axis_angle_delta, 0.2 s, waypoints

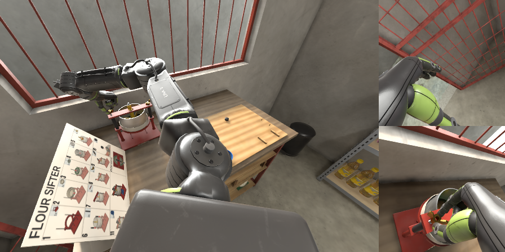R 509 -582 233, 3 -3 -100, -10 -99 2, 3, tips 15 35 124, 16 61 126, 7 44 66, -10 42 59, -22 41 53. L 375 343 415, 1 0 -100, -98 -17 -1, 96, tips 15 12 123, 21 -106 124, 4 -106 125, -13 -107 122, -28 -104 102. Base. Head -81 42. Camera 35 -83 639, 11 -74 -67, -99 -15 0

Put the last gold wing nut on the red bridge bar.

right position: 0.0 -0.1 -0.4; gripper: 0.0; thumb: 0.1 0.6 -0.2; index: 0.1 -0.6 -0.2; middle: 0.0 0.0 0.0; ring: 0.0 0.0 0.0; little: 0.0 0.0 -0.1
left position: 0.0 0.0 0.0; rotation: -1.00 0.08 -0.01 0.1
base: 0.0 0.0 0.0
head: 0.1 0.0
